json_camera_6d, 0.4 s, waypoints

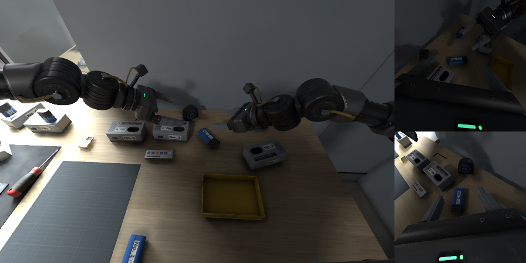R 93 -45 587, -62 2 78, 62 -59 51, 80. L -74 -68 526, 80 16 57, 31 71 -64, 110. Base. Head -2 48. Camera 535, 0 -67 -74
{"right": {"position": [0.093, -0.045, 0.587], "rotation": [-0.471, -0.807, -0.357, 0.623, -0.591, 0.513], "gripper": 0.080}, "left": {"position": [-0.074, -0.068, 0.526], "rotation": [0.508, -0.688, -0.519, 0.309, 0.708, -0.635], "gripper": 0.110}, "base": [0.000, 0.000, 0.000], "head": [-0.036, 0.839]}

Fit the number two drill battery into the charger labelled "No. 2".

{"right": {"position": [0.065, 0.017, 0.628], "rotation": [-0.303, -0.874, -0.380, 0.794, -0.452, 0.406], "gripper": 0.080}, "left": {"position": [-0.074, -0.068, 0.526], "rotation": [0.508, -0.688, -0.519, 0.309, 0.708, -0.635], "gripper": 0.110}, "base": [0.000, 0.000, 0.000], "head": [-0.036, 0.839]}
